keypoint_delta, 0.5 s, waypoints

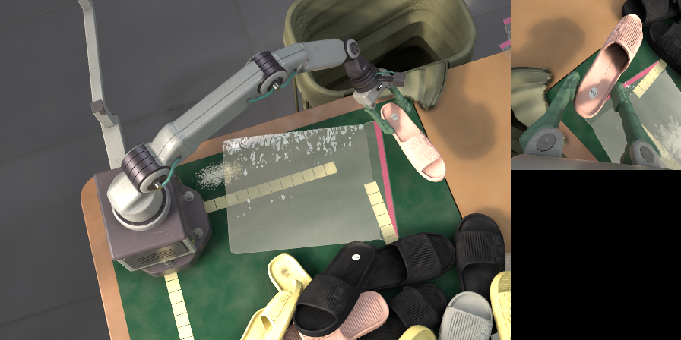R 184 1511 670, 54 73 -42, -62 1 -78, 53. Camera 2376, -9 94 34, 100 10 0

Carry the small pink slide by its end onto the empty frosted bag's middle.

R488484502493501491505500507
